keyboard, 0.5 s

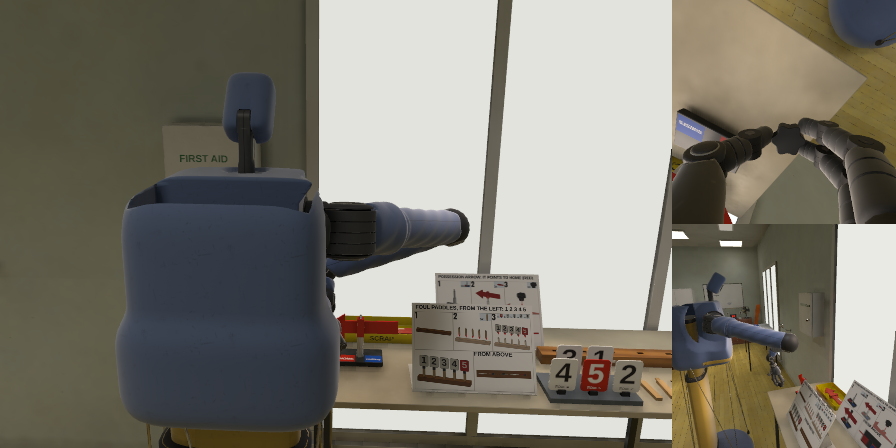R -24 945 1767, 4 97 25, -91 14 -39, 29, tips 0 -25 176, 15 26 178, -15 28 178. Base. Camera 1040, 0 25 97, 100 -1 0

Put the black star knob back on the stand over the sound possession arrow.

> d22 r29 w17 i6 q36 l11 x15 thumb 0 3 -1 index 0 -2 -1 middle 0 -2 -1
